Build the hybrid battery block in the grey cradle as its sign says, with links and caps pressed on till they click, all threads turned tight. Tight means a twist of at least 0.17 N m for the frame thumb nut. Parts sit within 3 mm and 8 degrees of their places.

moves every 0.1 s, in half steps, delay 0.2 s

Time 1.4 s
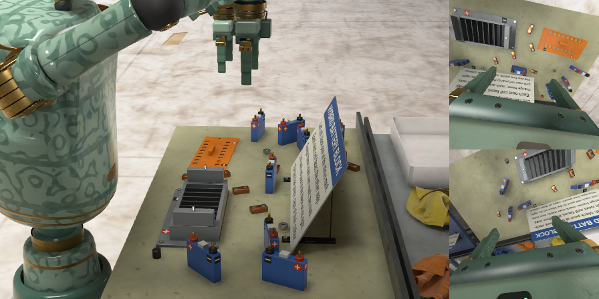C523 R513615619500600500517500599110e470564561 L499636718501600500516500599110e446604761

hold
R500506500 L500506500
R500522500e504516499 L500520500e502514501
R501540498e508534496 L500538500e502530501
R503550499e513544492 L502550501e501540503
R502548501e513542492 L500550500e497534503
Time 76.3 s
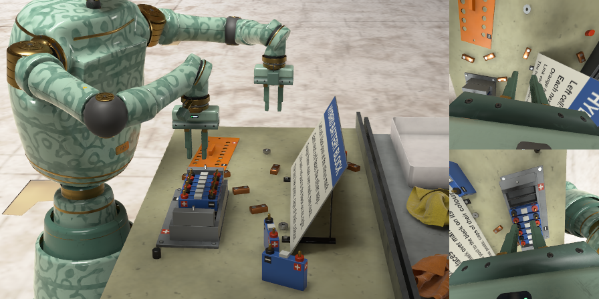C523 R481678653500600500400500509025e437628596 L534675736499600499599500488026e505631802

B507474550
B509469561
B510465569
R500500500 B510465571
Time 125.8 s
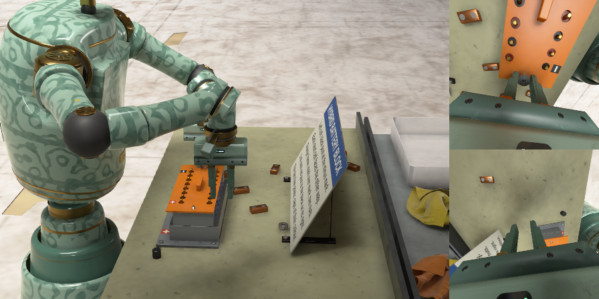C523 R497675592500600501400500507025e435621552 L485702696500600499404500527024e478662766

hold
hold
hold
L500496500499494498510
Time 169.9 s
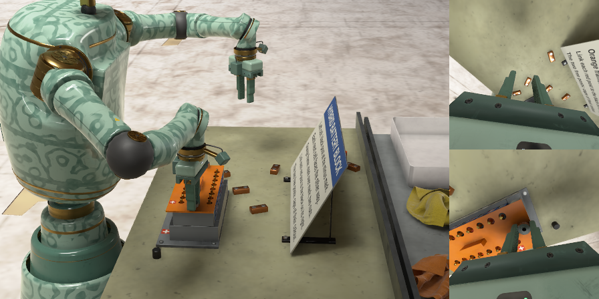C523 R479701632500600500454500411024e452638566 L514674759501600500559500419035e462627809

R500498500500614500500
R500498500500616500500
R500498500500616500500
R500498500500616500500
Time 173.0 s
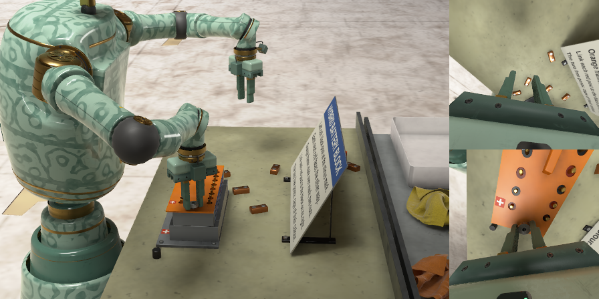C523 R479701632500600500589500546033e455631566 L514674759501600500559500419035e462627809

R500498500500444500500
R499498498500408500500
R499498498500390500500
R498500501500386500500
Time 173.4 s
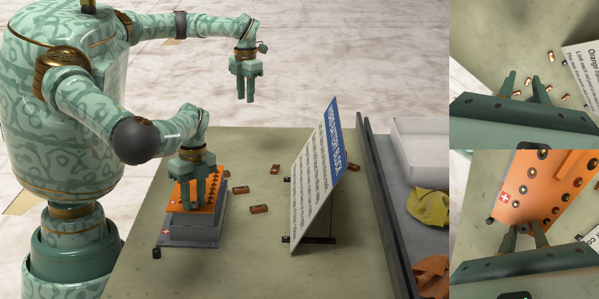C523 R479701632500600500566500575032e455631566 L514674759501600500559500419035e462627809

R498500501500384500500
R500500500500384500500
R500500500500384500500
R497500499500386500500
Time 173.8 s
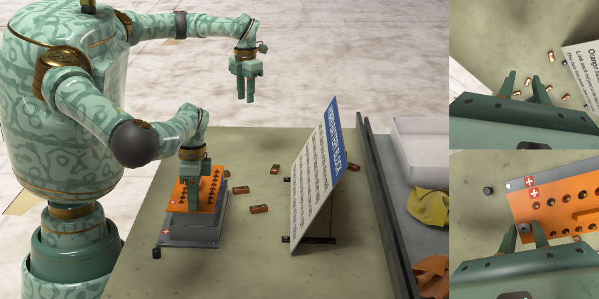C523 R479701632500600500489500599032e455633566 L514674759501600500559500419035e462627809

R498498501500386500500
R500498500500386500500
R500500500500384500500
R499500498500384500500
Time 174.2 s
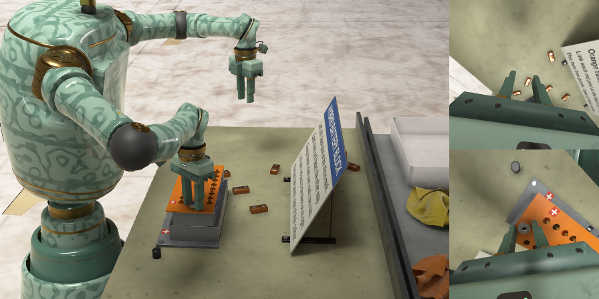C523 R479701632500600500419500559032e454634566 L514674759501600500559500419035e462627809

R500498500500386500500
R500498500500386500500
R500500500500384500500
R499500498500384500500
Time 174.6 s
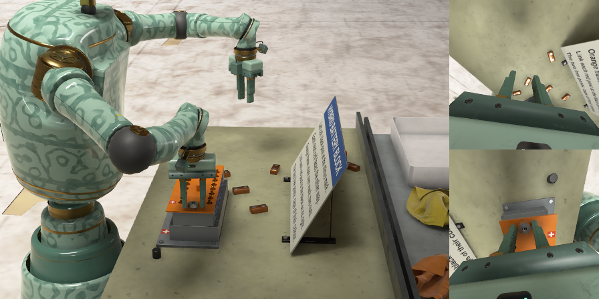C523 R479701632500600500402500480032e453636566 L514674759501600500559500419035e462627809

R497500499500386500500
R498498501500386500500
R498498501500384500500
R500500500500384500500
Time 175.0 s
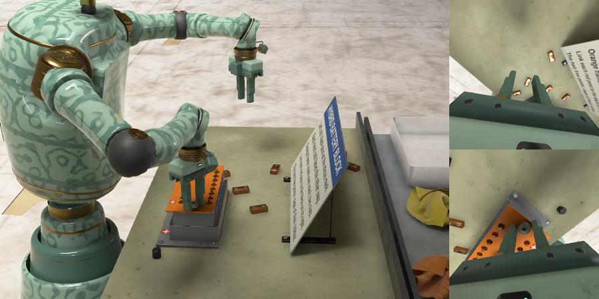C523 R479701632500600500449500414032e453638566 L514674759501600500559500419035e462627809

R500500500500386500500
R500500500500386500500
R498500501500384500500
R498498501500386500500
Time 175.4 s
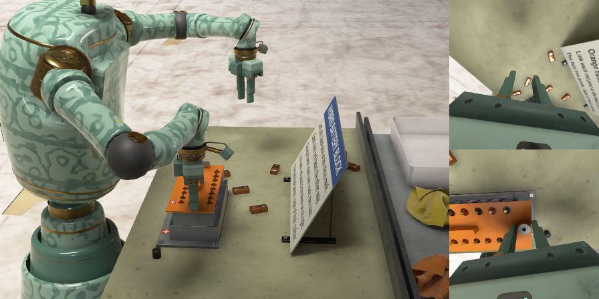C523 R479701632500600499529499404032e452639566 L514674759501600500559500419035e462627809

R500498500501386502500
R500500500501384502500
R500500500500386500500
R500498500502394499485
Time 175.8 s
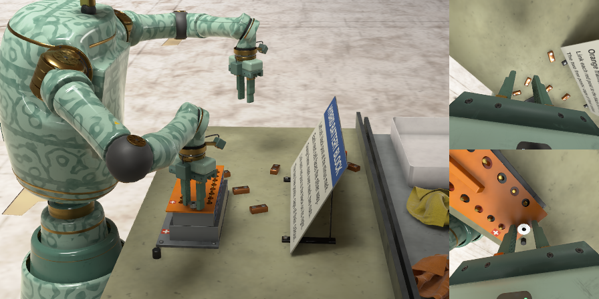C523 R479701632500600499591500458032e451641566 L514674759501600500559500419035e462627809

R497498499500434500500
R497500499500484500500
R502500499500544500500
R502500499500590500500
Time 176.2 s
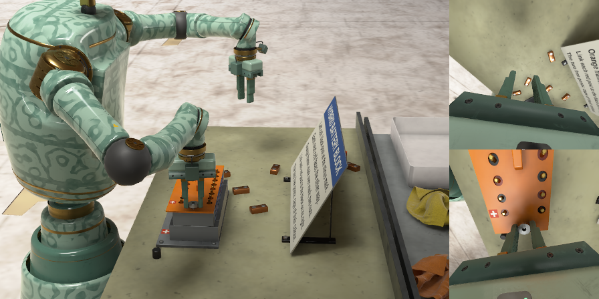C523 R479701632500600500600500504024e451642566 L514674759501600500559499419035e462627809

R502500499499612498500
R502500499499618498500
R499500498499618498500
R499500498499616498500
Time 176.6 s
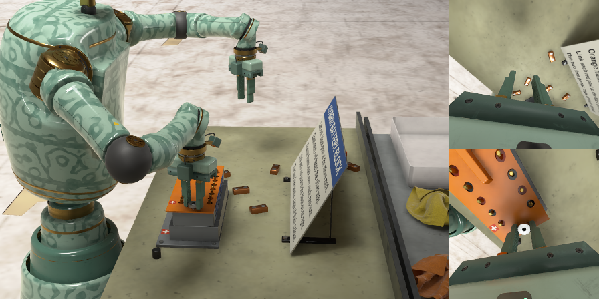C523 R479701632500600500578500437024e452640566 L514674759501600500559499419035e462627809

R500498500500616500500
R500498500498616501500
R500498500498614501500
R500498500499616498500
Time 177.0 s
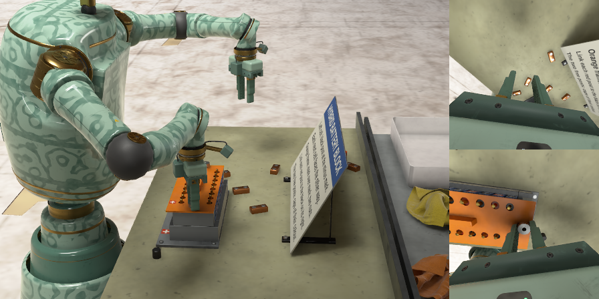C523 R479701632500600500505500400024e452638566 L514674759501600500559500419035e462627809

R500498500499616498500
R500498500500614500500
R500498500500616500500
R500498500500616500500
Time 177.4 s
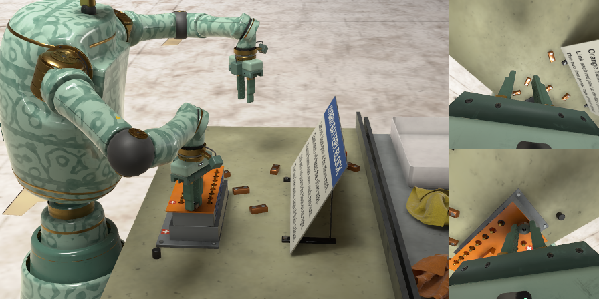C523 R479701632500600500430500429024e453637565 L514674759501600500559500419035e462627809

R500498500500616500500
R500498500498616501500
R500498500498616501500e504498503
R501498502500616500500
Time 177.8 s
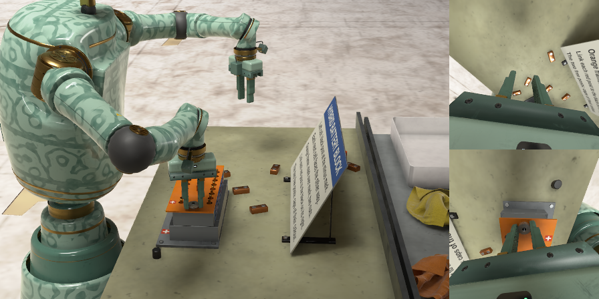C523 R479701632500600500400500505024e454635565 L514674759501600500559500419035e462627809

R501498502500616500500
R501498502499614498500
R501498502499614498500
R503498501499616498500
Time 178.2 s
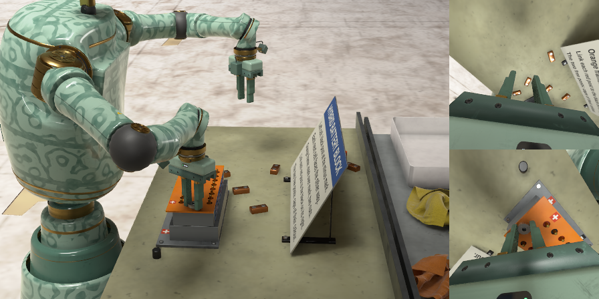C523 R479701632500600500436500577024e454634566 L514674759501600500559500419035e462627809

R502498499499616498500
R502498499499616498500
R502498499499614498500
R502498499499616498500
